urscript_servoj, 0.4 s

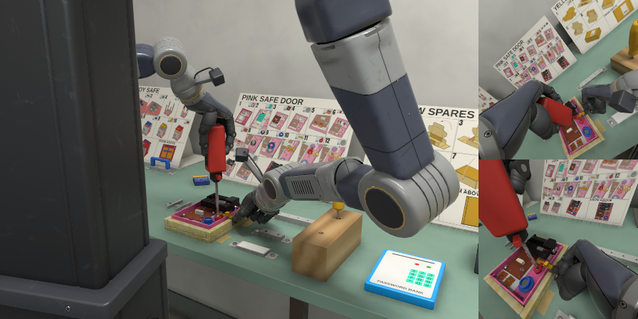R joints 62 22 -106 77 9 -18 71, 477 -4 28, 9 66 -74, 99 -14 0, 0, tips 21 44 81, 17 48 124, 6 44 75, -10 40 66, -22 39 60. L joints 38 57 -93 104 34 -66 44, 471 36 195, -2 -3 -100, -90 43 1, 32, tips -4 -22 121, 22 -65 124, 7 -74 125, -14 -73 121, -28 -85 110. Torso joints 706. Base. Camera -414 -250 428, 93 25 -27, 26 -97 -1
servoj([1.0771, 0.3833, -1.8574, 1.3383, 0.1655, -0.3186, 1.2432]) # right
rq_move(255) # right
set_thumb([0.021, 0.044, 0.081]) # right
set_index([0.017, 0.048, 0.124]) # right
set_middle([0.006, 0.044, 0.075]) # right
set_ring([-0.010, 0.040, 0.066]) # right
set_little([-0.022, 0.039, 0.060]) # right
servoj([0.6665, 0.9948, -1.6159, 1.8142, 0.5973, -1.1573, 0.7728]) # left
rq_move(169) # left
set_thumb([-0.004, -0.022, 0.121]) # left
set_index([0.022, -0.065, 0.124]) # left
set_middle([0.007, -0.074, 0.125]) # left
set_ring([-0.014, -0.073, 0.121]) # left
set_little([-0.028, -0.085, 0.110]) # left
set_torso([0.706])
set_base([0.000, 0.000, 0.0000])

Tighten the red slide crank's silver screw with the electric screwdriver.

servoj([1.0765, 0.3831, -1.8565, 1.3390, 0.1652, -0.3199, 1.2432]) # right
set_index([0.017, 0.048, 0.125]) # right
set_middle([0.006, 0.044, 0.074]) # right
set_little([-0.023, 0.039, 0.061]) # right
servoj([0.5850, 0.9521, -1.5859, 1.8203, 0.4377, -1.3370, 1.0290]) # left
rq_move(210) # left
set_thumb([0.029, -0.066, 0.103]) # left
set_index([0.020, -0.049, 0.118]) # left
set_middle([0.004, -0.057, 0.119]) # left
set_ring([-0.012, -0.064, 0.119]) # left
set_little([-0.028, -0.084, 0.110]) # left
set_base([0.000, 0.000, 0.0002])
